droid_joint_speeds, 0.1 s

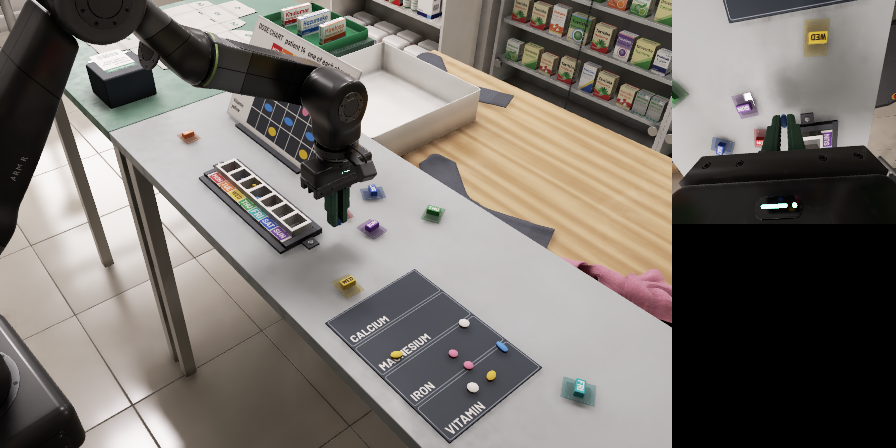R joints 6 53 65 0 62 93, 661 -130 58, 0 -1 -100, -99 16 0, 8. Torso joints 461. Base. Camera 80 -722 729, 54 55 -64, 71 -70 -1

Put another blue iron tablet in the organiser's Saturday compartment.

[-0.41, -0.13, 0.28, -0.02, -0.05, 0.29, 0.95, 0.000, 0.000, 0.000, 0.00]
